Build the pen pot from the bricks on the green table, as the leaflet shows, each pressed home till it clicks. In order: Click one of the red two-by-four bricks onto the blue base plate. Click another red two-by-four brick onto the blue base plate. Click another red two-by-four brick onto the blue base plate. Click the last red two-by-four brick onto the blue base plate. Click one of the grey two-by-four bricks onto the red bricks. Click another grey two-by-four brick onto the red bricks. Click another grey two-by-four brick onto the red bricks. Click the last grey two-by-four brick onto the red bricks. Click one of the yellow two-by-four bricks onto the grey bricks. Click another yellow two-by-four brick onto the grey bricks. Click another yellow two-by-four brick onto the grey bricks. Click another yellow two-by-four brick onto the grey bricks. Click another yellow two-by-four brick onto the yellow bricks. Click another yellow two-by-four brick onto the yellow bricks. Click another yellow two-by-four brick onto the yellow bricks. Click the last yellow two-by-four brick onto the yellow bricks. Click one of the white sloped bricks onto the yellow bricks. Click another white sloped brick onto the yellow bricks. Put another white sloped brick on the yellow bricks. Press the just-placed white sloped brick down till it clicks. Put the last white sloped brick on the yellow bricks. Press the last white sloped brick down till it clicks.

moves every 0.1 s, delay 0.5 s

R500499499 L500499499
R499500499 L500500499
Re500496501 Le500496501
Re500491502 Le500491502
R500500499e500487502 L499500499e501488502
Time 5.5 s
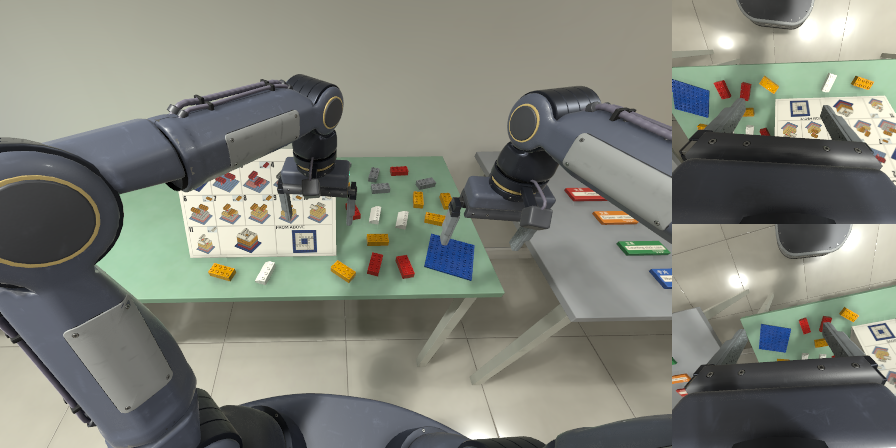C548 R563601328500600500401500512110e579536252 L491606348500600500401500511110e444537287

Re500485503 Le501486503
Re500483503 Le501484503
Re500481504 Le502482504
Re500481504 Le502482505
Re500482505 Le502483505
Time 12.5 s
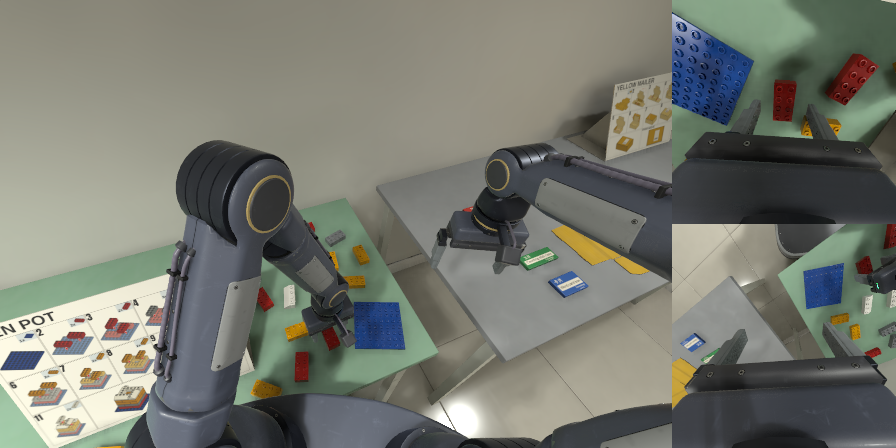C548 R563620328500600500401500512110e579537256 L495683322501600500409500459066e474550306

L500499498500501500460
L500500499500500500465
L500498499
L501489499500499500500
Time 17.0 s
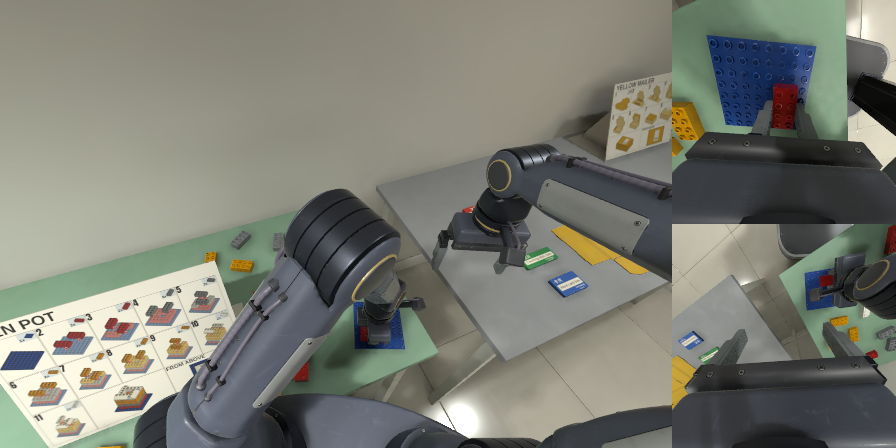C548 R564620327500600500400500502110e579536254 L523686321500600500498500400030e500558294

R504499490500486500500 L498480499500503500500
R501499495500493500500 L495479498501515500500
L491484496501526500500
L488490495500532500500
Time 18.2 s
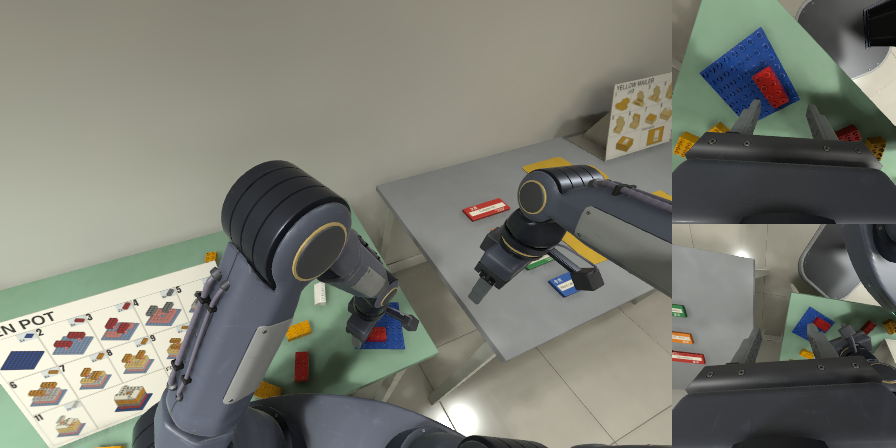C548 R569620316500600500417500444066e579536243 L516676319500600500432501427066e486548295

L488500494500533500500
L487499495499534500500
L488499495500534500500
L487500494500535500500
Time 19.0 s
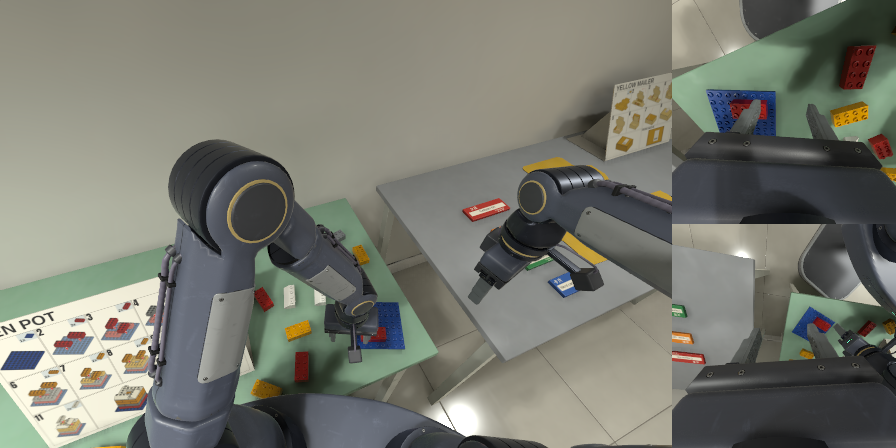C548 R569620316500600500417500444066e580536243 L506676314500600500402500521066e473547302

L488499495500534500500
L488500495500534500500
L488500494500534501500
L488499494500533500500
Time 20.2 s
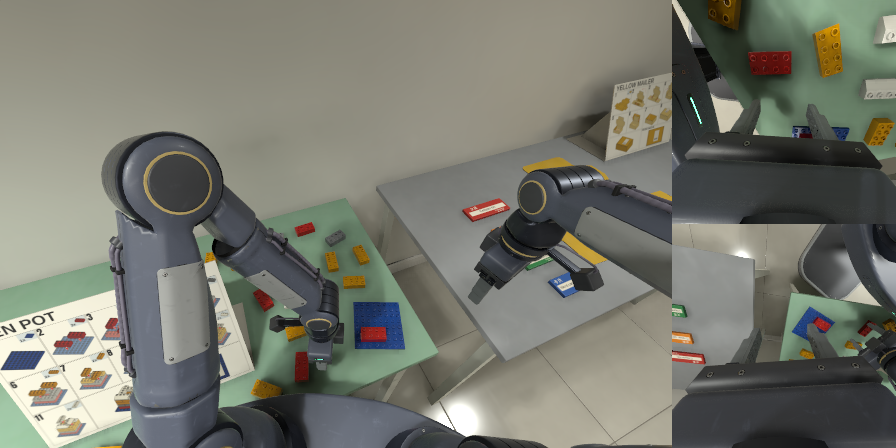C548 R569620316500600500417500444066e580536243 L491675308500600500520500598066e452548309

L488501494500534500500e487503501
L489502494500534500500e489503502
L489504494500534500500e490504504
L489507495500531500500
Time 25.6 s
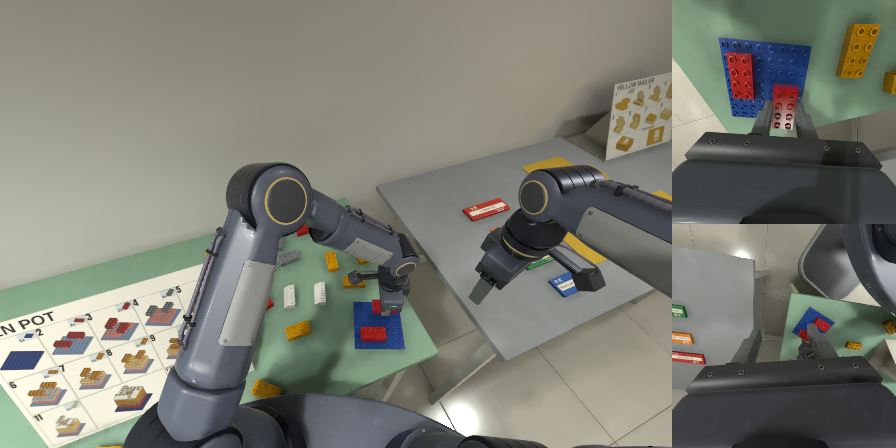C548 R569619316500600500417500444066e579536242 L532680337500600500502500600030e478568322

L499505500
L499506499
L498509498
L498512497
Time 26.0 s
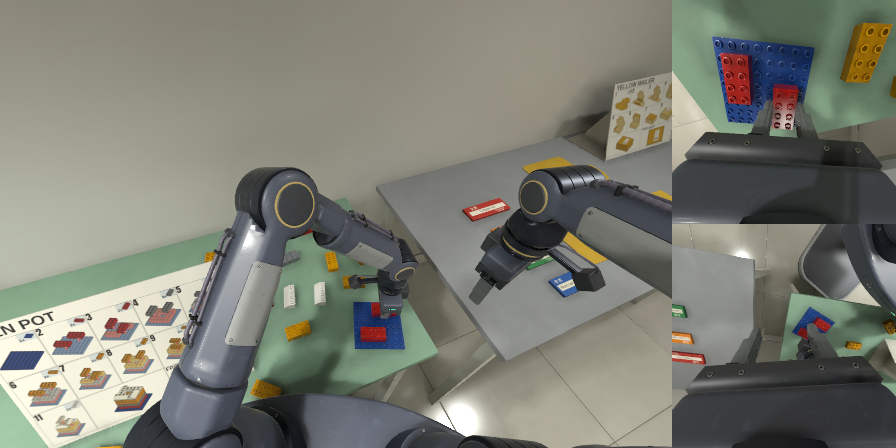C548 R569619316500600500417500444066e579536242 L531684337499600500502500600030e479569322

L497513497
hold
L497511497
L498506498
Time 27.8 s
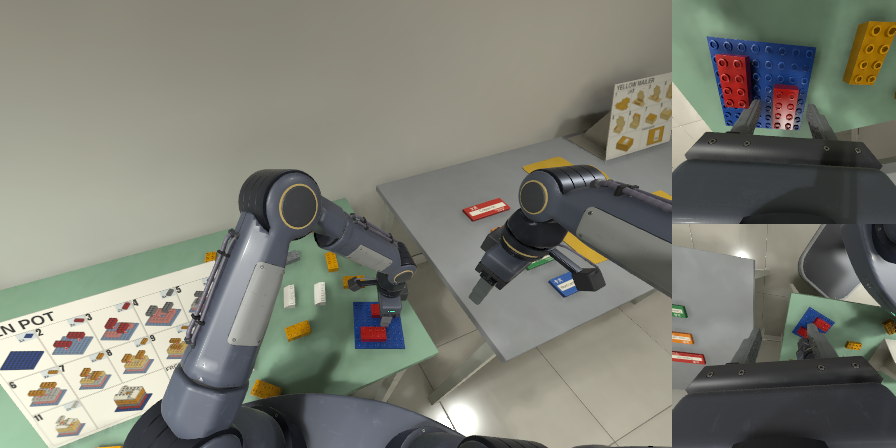C548 R569619316500600500417500444066e579536242 L531686337500600500502500600066e480570323

L460490547500492500500
L458496550500491500500
L459498550500491500500
L458499550500492500500
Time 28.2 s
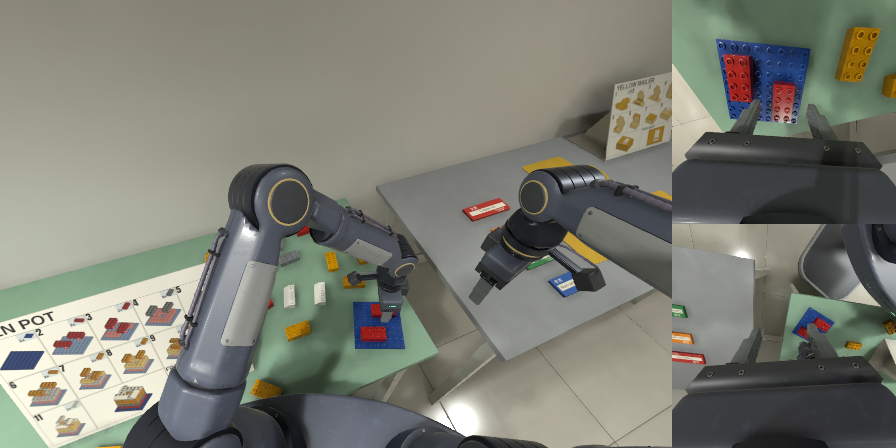C548 R569619316500600500417500444066e579536242 L529678341500600501499499600066e474566322

L458499549500492500500
L459499550500491500500
L459499550501491500500
L458499550501491500500
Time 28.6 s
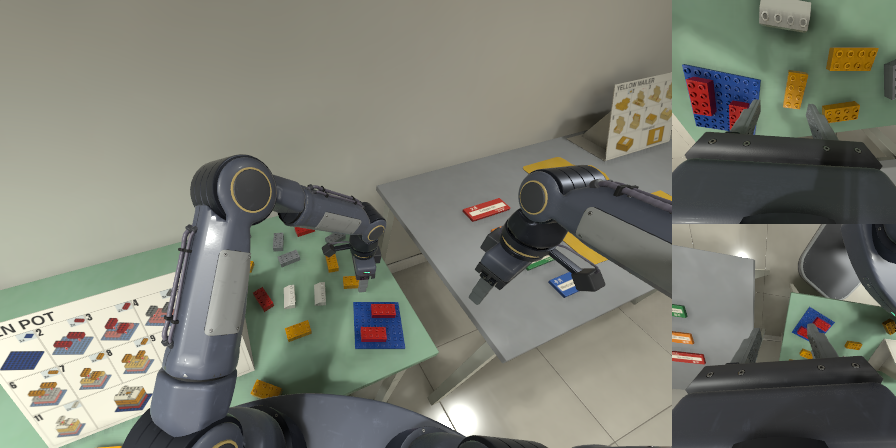C548 R569619316500600500417500444066e580536242 L512675362500600500486500599066e461568327

L459499550501491500500
L460501549500491500500
L462507546500492500500
L467512540501493500500
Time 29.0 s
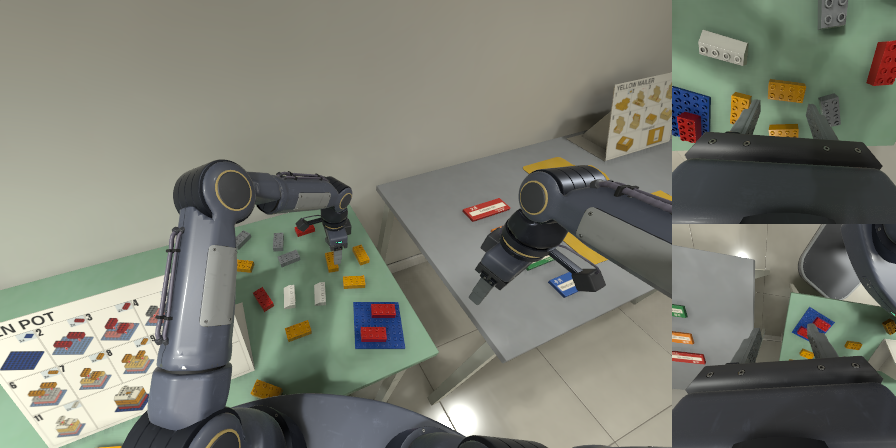C548 R569619316500600500417500444066e580536242 L494675385500600500474500596066e452576332

L479516525
L490515511501498500500
L497509503
hold
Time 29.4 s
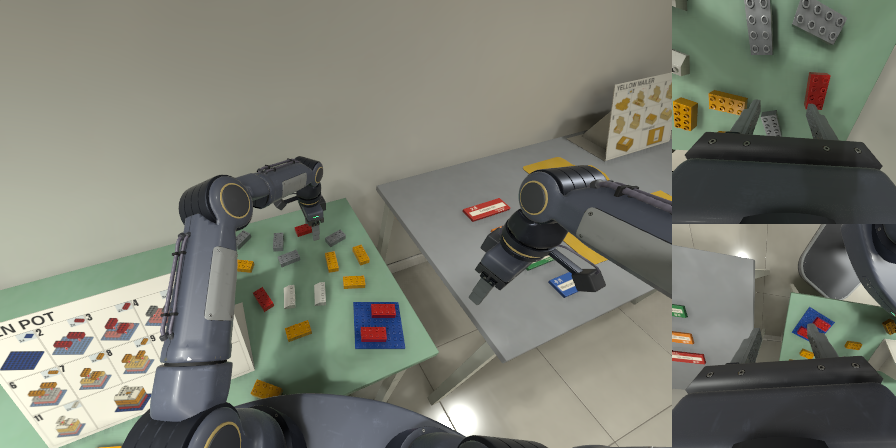C548 R570619316500600500417500444066e580536242 L477676406500600499461501592066e449590338

hold
hold
hold
L501499499
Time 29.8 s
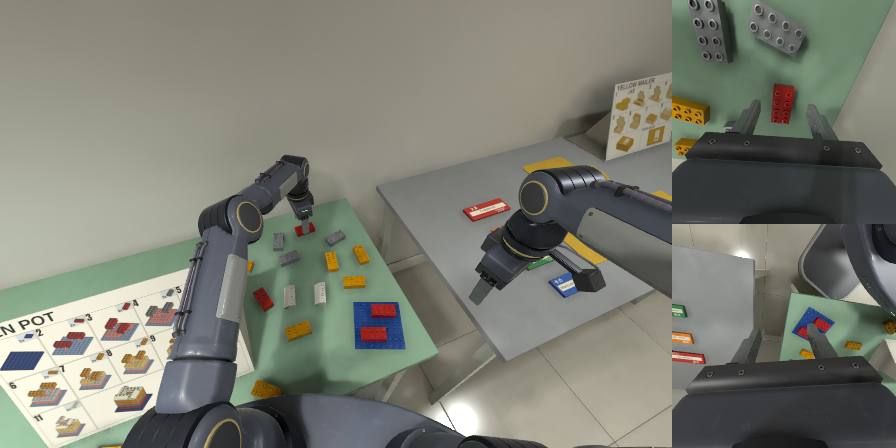C548 R569619316500600500417500444066e580536242 L471682413501600500458501591066e451601341

hold
L501499499
hold
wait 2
L497509496500502500460
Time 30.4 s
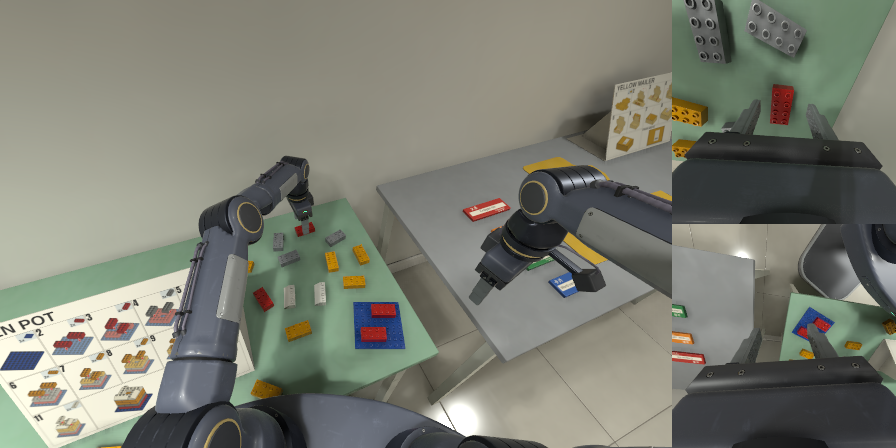C548 R569619316500600500417500444066e580536242 L471682413500600500458500591066e451601341

L496517494500503500460
L496514495500502500460
hold
hold
L500499499500501500460
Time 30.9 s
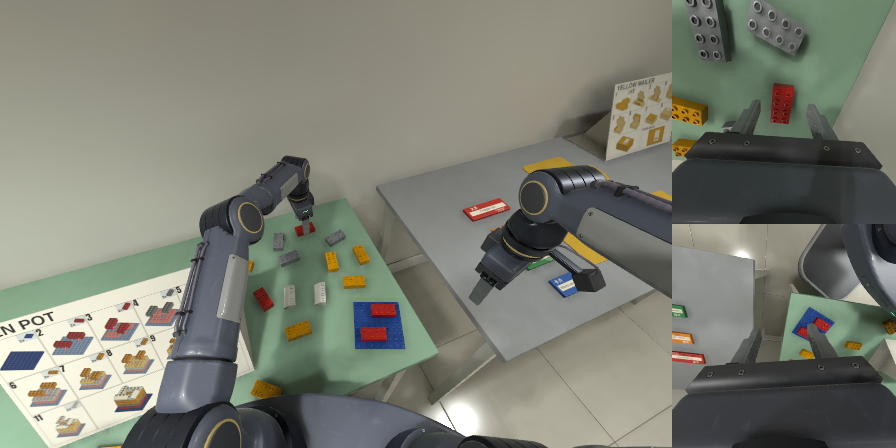C548 R569619316500600500417500444066e580536242 L472683413500600500458500591066e450601341

L500499499500501500464
L500498498
L501489497500499500500
L503479494500497500500
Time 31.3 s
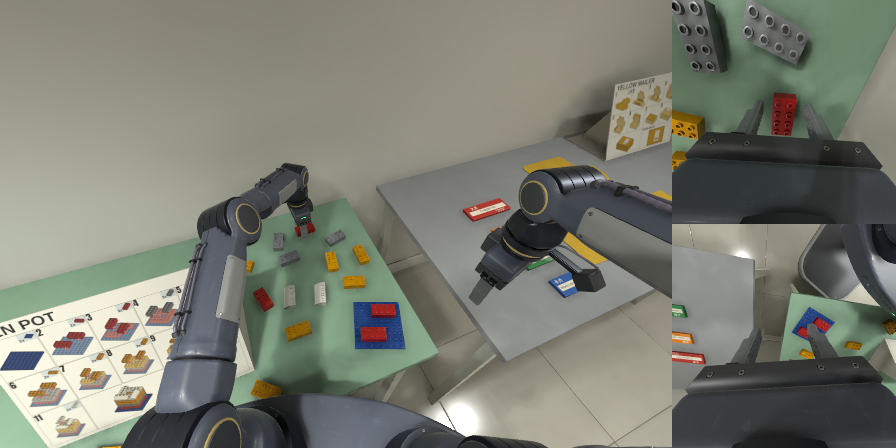C548 R569619316500600500417500444066e580536242 L470687412500600500460500592043e449602341

L513473480500492500500
L522473463500485500500
L529481451500481500500
L531492446500479500500e505461484
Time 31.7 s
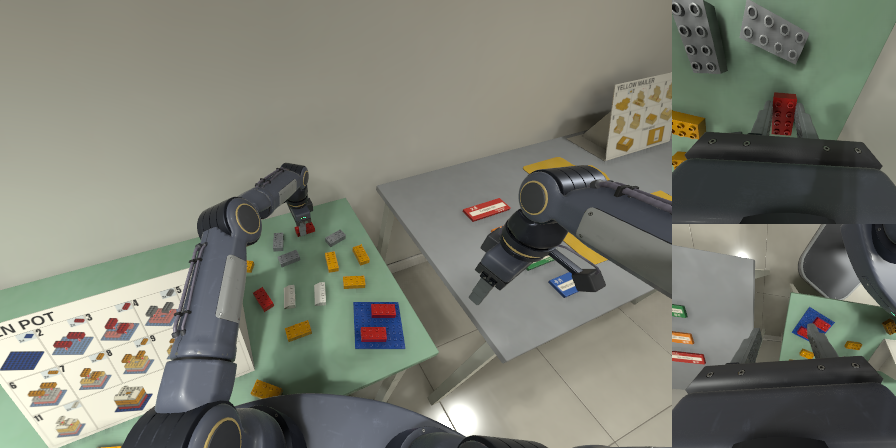C548 R569619316500600500417500444066e580536242 L470687412500600500461500592030e449601340

L533497444499478500500
L534498444499478500500
L533499446499479500500
L533498444500478500500
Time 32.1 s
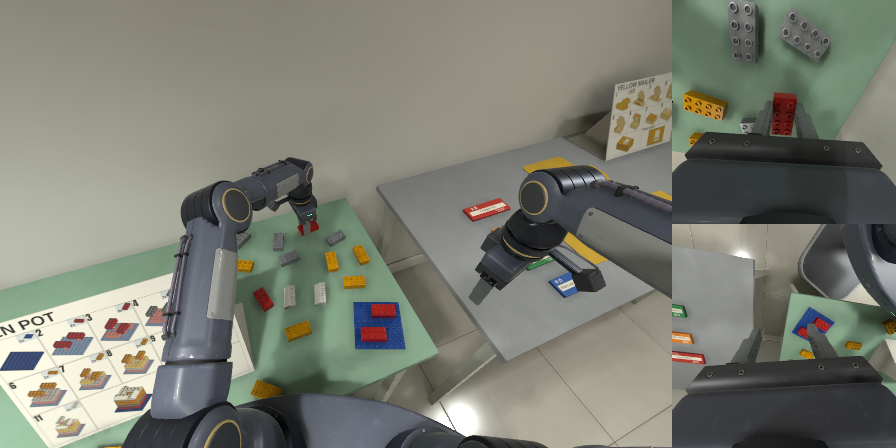C548 R569619316500600500417500444066e580536242 L477676401500600501446499584030e448581335

L533498445500478500500
L533498446499478500500
L534498444499477499500
L533499445500478500500
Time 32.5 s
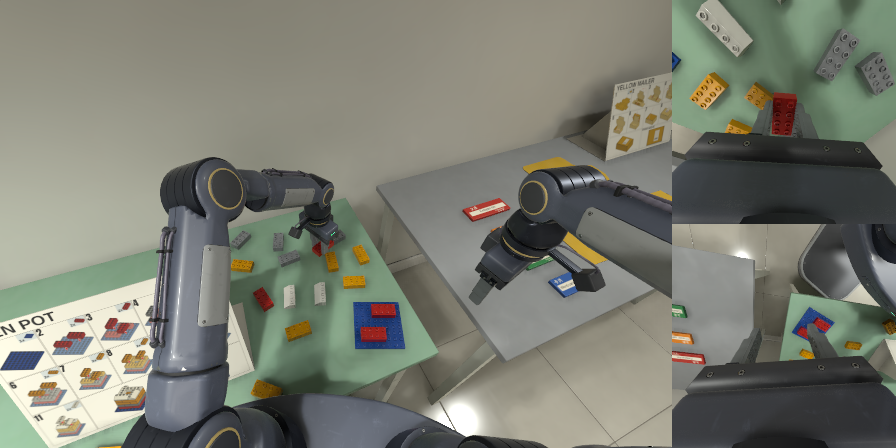C548 R569619316500600500417500444066e580536242 L492675377500600500422500563030e455567327

L530502449500480500500
L526505455500482500500
L517508470500488499500
L509510483500493499500
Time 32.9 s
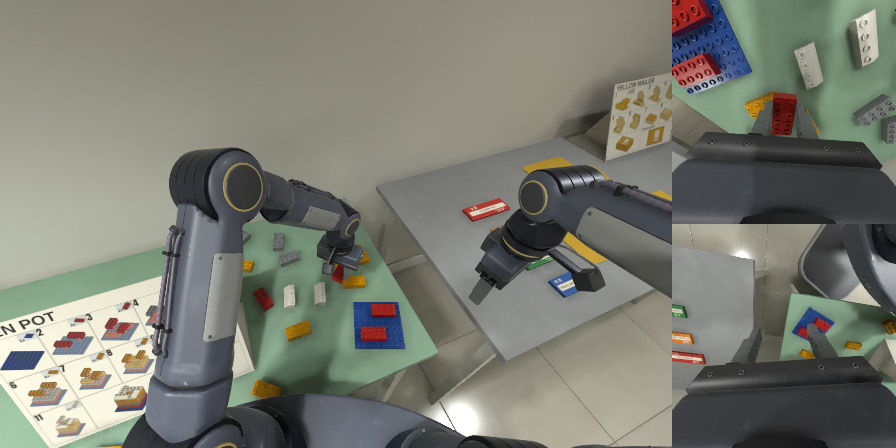C548 R569619316500600500417500444066e580536242 L506675353500600500406500534030e467558317

L503506494
L500502498
hold
hold
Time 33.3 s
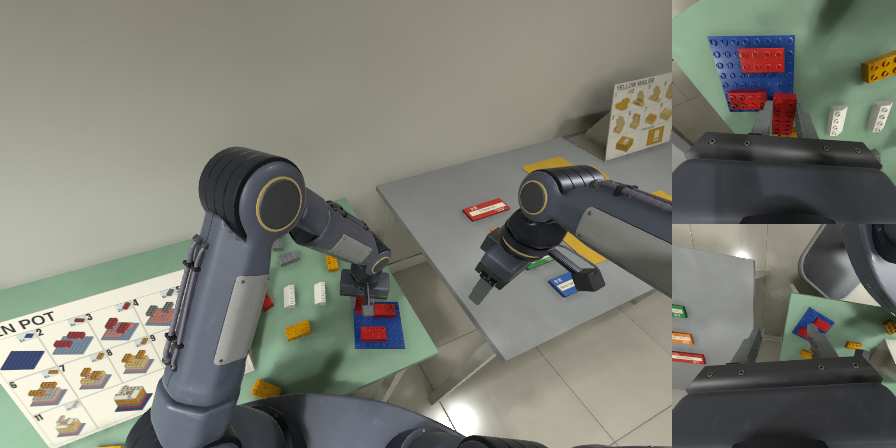C548 R569619316500600500417500444066e579536242 L518676333500600501400500506030e480554308

hold
hold
hold
hold
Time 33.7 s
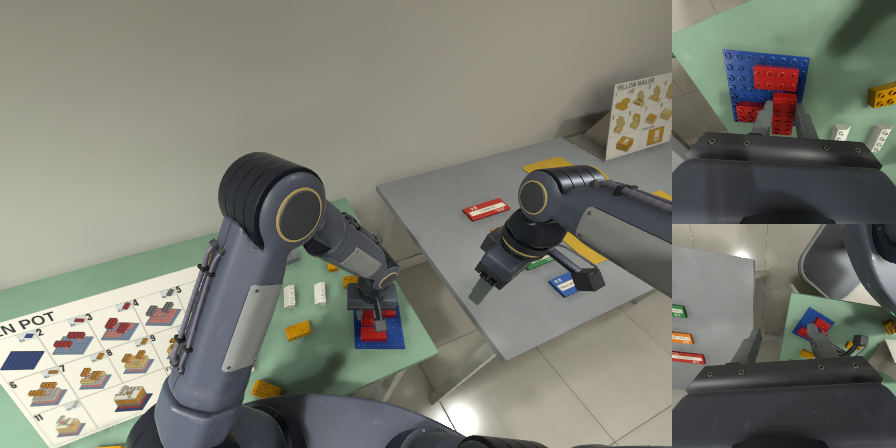C548 R569619316500600500417500444066e579536242 L520679330500600500400500502030e482555308

hold
L497503501500499500500
L496507502
L497509501500499500500
L499509500
L501508498
L501507498
L501506498
L500506498
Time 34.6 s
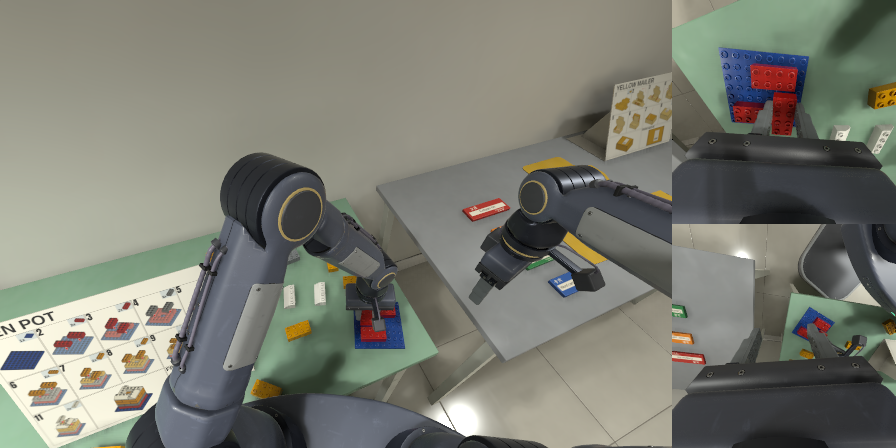C548 R569619316500600500417500444066e579536242 L519681331500600500400500501030e482557309

L499506499
L498509498499500500500
L498511499497500500500
L497513500
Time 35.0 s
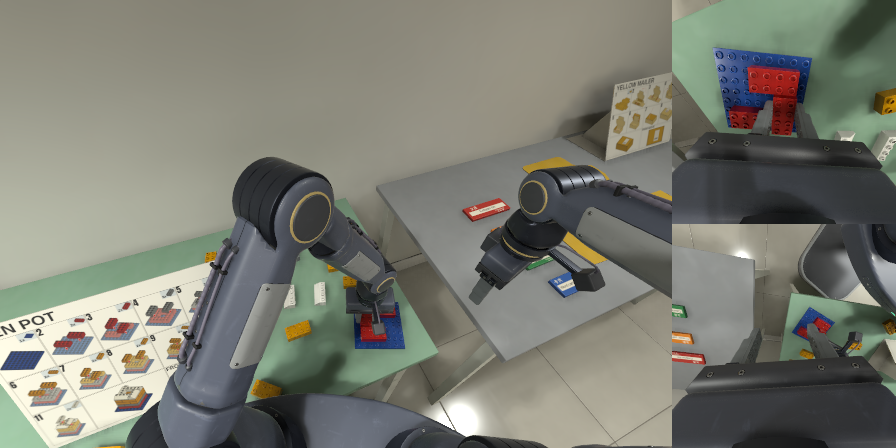C548 R569619316500600500417500444066e579536242 L519685330500600500400500501030e485559310

L497512501497500500500
L497513501497499500500
L497513501497499500500
L497512501497500500500
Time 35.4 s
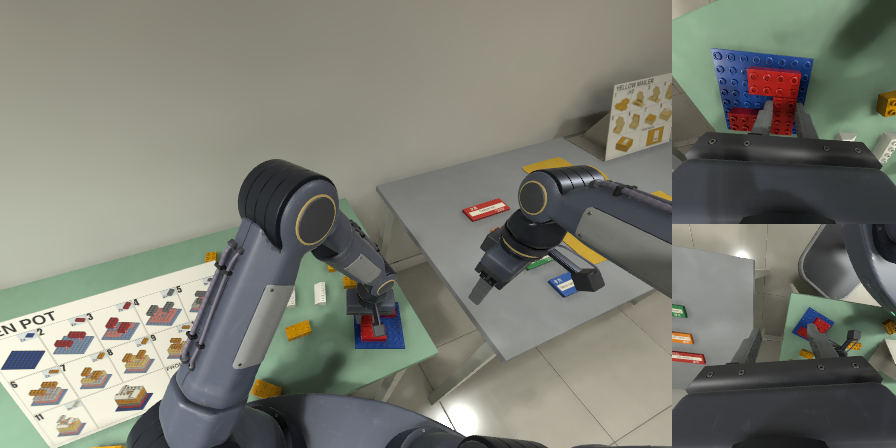C547 R569620316500600500417500444066e580536243 L519686331500600501400500501030e485560311

L498507500499500500500
L499502499501499500500
L499501498502499500500
hold
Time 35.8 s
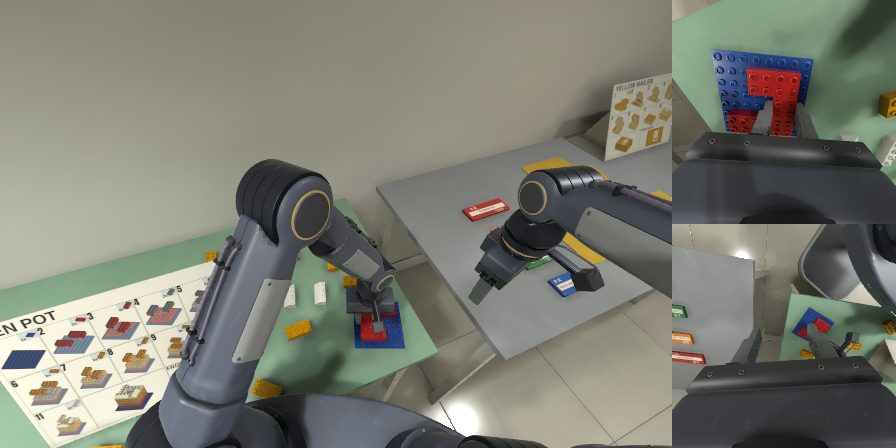C547 R570620316500600500417500444066e580536243 L520686331500600496400500501030e483561314

hold
L499501499
L499501499501500500536
L499500499
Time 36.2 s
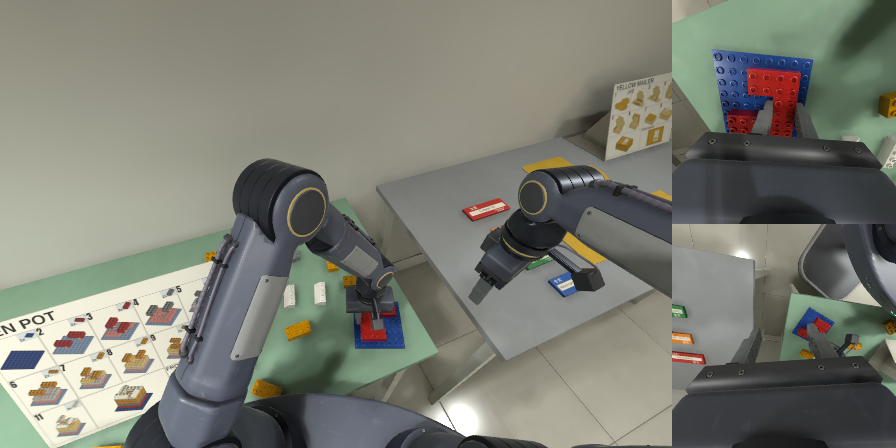C548 R569619316500600500417500444066e579536242 L519686330500600494400501501030e483561314

hold
hold
L499499499
L499497500
L499495500
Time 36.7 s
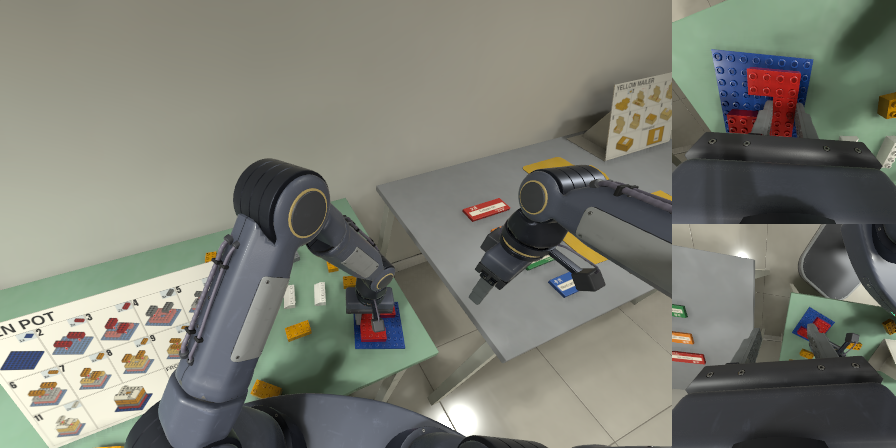C548 R569619316500600500417500444066e579536242 L519686330500600495400500500030e483561313

L499488500501500500500
R497500499 L496480501502501500500
R489504501 L480477510502503500500
R479508505 L462479519501505500500
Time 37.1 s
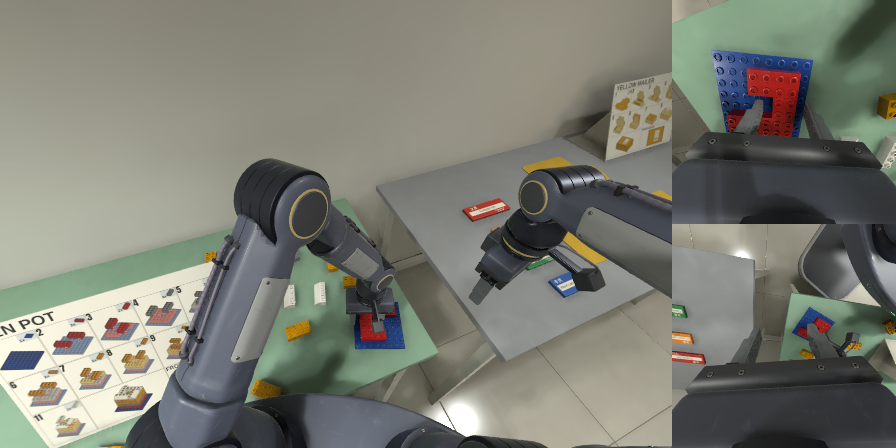C548 R569619316500600500417500444066e579536242 L519686330500600496400500500066e483560313

R463515510 L450487525500506500500
R450522512 L445493528500507500500
R444525513 L444496529501508500500
R443524514 L444496528501508501500
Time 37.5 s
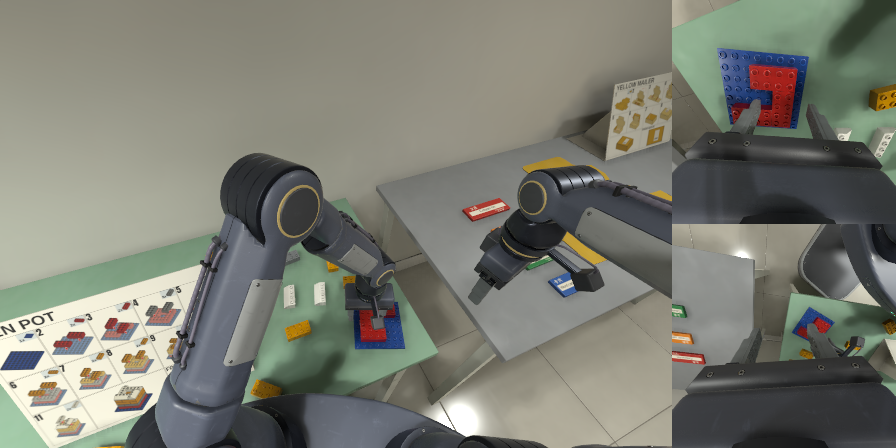C548 R568620317500600500417500444066e579536243 L516678332500600498400500503066e477555310

R442524514 L445496527500508501500
R442525514 L445496528500508500500
R442525515 L444497529501507500500e460507504
R444524514 L446497527501507500500
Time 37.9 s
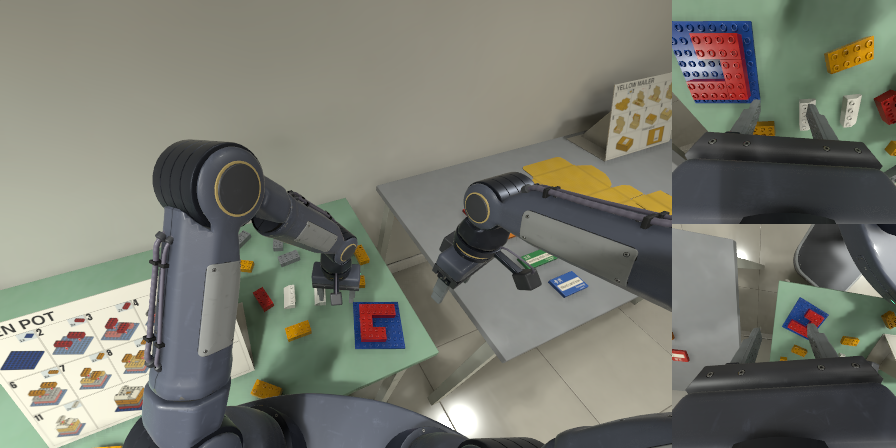C548 R549629322501600500417500444066e578536258 L494675344500600498401501513066e460553313

R444525514 L446496527501508500500
R443525515 L445496528501508500500
R444524515 L446497528500507501500
R444525514 L446496528500507501500
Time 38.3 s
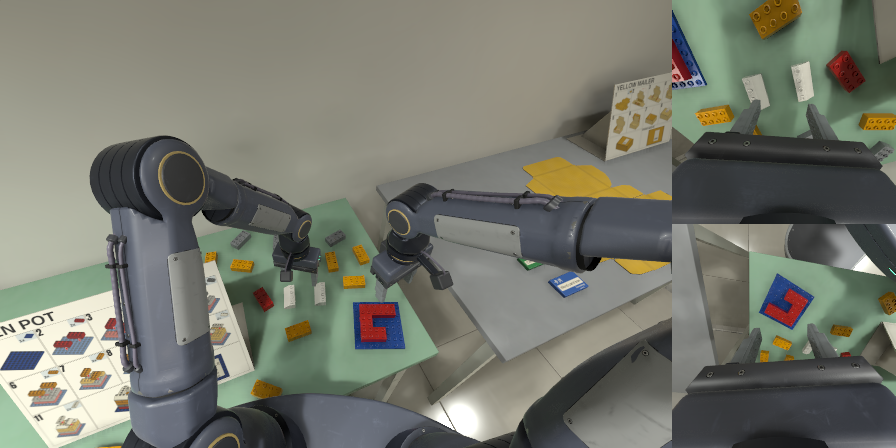C548 R524640328501600499417500444066e569540279 L470673357500600499403500524066e442554315

R444525515 L446496528501508500500
R445524515 L448496527501508500500
R444525514 L451497525501507500500
R443525515 L455497523501506500500
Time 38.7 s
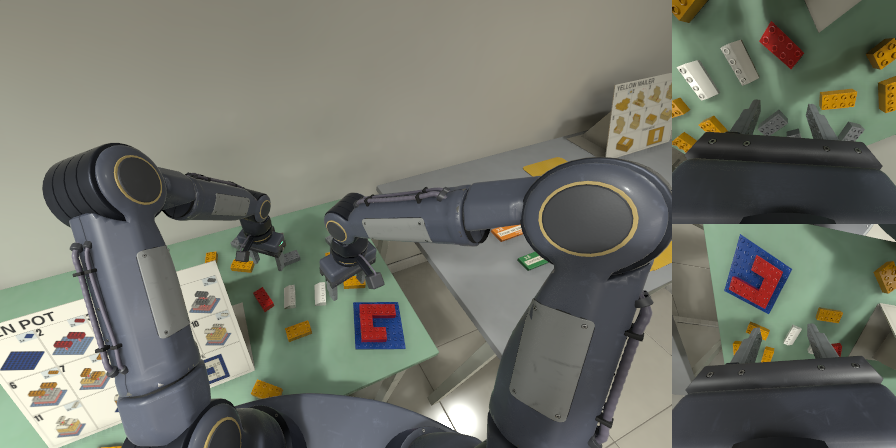C548 R500651335501600499417500444066e551548296 L447672369500600499406500535066e429559316

R445525515 L469497515500504500500
R448526514 L483497509500503501500
R453529513 L492498504
R462530511
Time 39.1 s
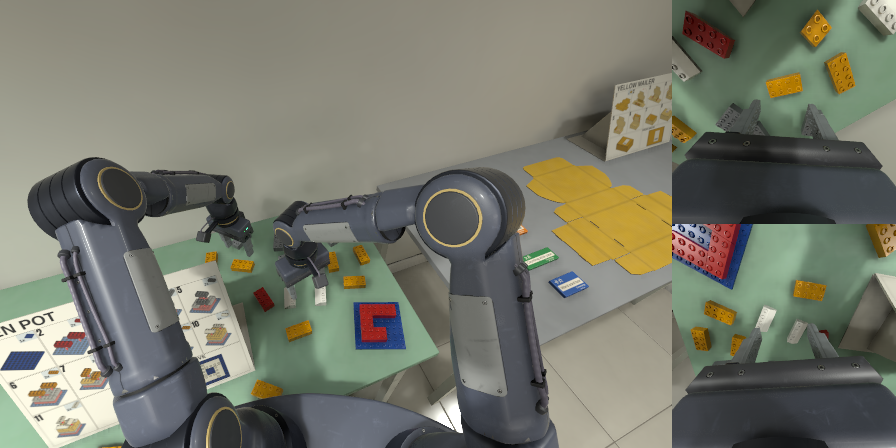C548 R475662342501600499417500444066e530561306 L423671382500600500411501546066e419566318

R477526506
R490518503
R498508501
R501502500
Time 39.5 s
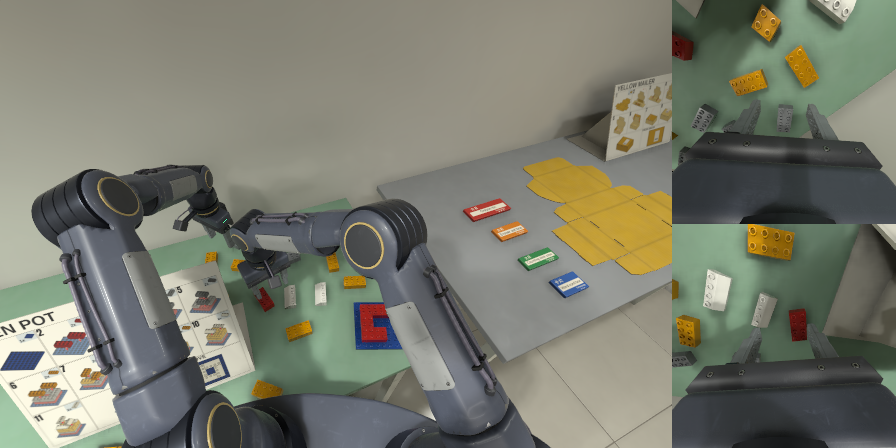C548 R453674348501600499417500444066e511580310 L414670387500600500414500550066e416571320

hold
hold
hold
hold
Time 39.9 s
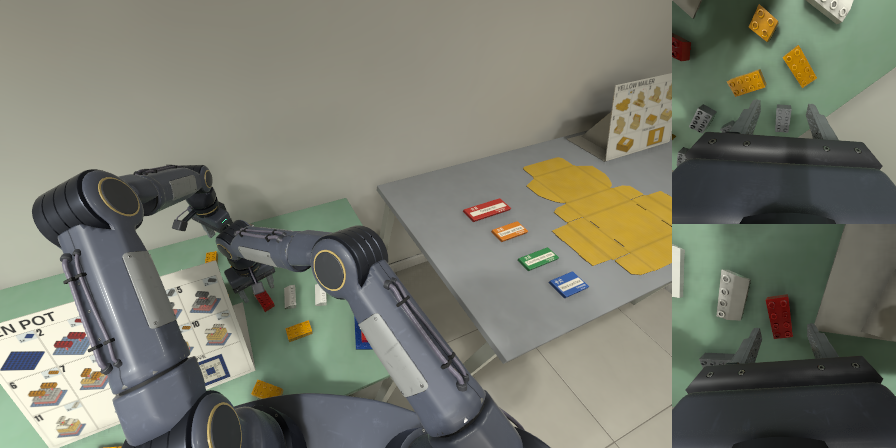C548 R446683350501600500417500444066e505590311 L414670387500600500413500550066e416571319

L502499499
R502499499
L502498499
hold
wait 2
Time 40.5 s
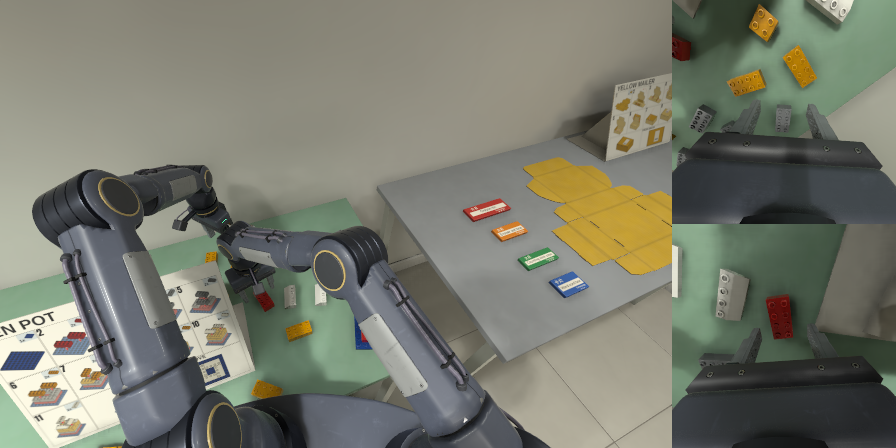C548 R446683350500600500417500444066e505589311 L414670387500600500413500550066e416571320

R502508500500497500460
R502516500500495500460
R502512499500497500460
R501503499
R501499499500500501460
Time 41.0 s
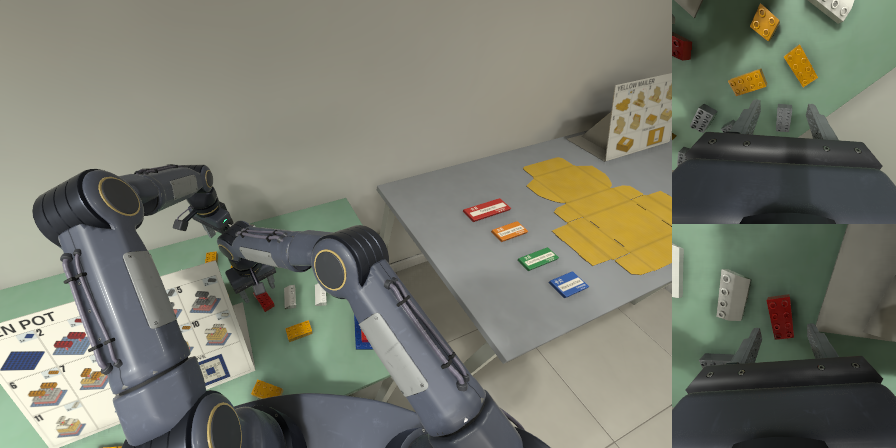C548 R446683350500600500417500444066e505589311 L414670387500600500413500550066e417570320

R501499499500500500460
R501499499500500500465
R501498499
R502490499
